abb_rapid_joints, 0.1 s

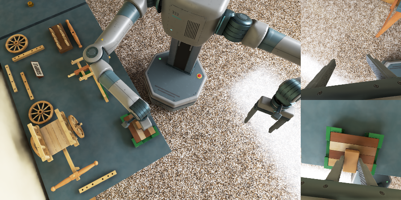R joints 84 12 -83 84 -97 94 -75, 637 13 69, 1 1 -100, -56 -83 -2, 42. L joints 112 91 -88 128 89 -100 36, 430 520 219, 28 11 -95, 1 -99 -11, 100. Torso joints 625. Base. Camera 812 151 1136, -28 -14 -95, -45 89 0
T_ROB_R: MoveAbsJ [84.3,12.2,-83.2,84.0,-96.6,94.1,-74.5], vmax, fine, tool0;
T_ROB_R: g_MoveTo 42.0;
T_ROB_L: MoveAbsJ [111.6,90.8,-87.8,128.3,89.5,-99.9,36.0], vmax, fine, tool0;
T_ROB_L: g_MoveTo 100.0;
Set_torso [624.6];
Set_base [0.0,0.0,0.0];

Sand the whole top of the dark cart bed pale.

T_ROB_R: MoveAbsJ [83.2,20.5,-83.3,96.0,-95.9,95.0,-70.9], vmax, fine, tool0;
T_ROB_R: g_MoveTo 31.9;
T_ROB_L: MoveAbsJ [111.6,90.7,-87.8,128.2,89.4,-99.9,36.0], vmax, fine, tool0;
